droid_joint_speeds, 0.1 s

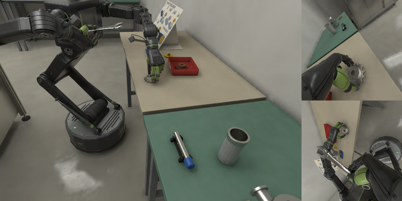R joints 84 99 -68 113 -26 75 -86, 330 -277 1103, -4 99 15, 31 15 -94, 1, tips 15 38 124, 24 54 126, 6 54 125, -10 43 55, -22 42 50. L joints 90 -3 -94 60 84 -51 15, 559 -166 874, -1 -1 -100, -62 78 0, 64, tips 15 -7 125, 24 -86 126, 6 -87 126, -10 -41 66, -22 -40 59. Torso joints 326. Base. Camera 793 -919 1325, -23 75 -61, 94 33 4

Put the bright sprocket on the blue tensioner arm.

[0.00, 0.00, 0.00, 0.00, 0.00, 0.00, 0.00, 1.00, 0.000, 0.000, 0.000, 0.000, 0.000, 0.000, 0.000, 0.000, 0.000, 0.000, 0.000, 0.000, 0.000, 0.000, 0.000, 0.00, 0.00, 0.00, 0.00, 0.00, 0.00, 0.00, 0.39, 0.000, -0.039, 0.000, -0.002, 0.042, 0.001, 0.000, 0.048, 0.000, 0.000, 0.000, 0.000, 0.000, 0.000, 0.000, 0.000, 0.000, 0.000, 0.00]
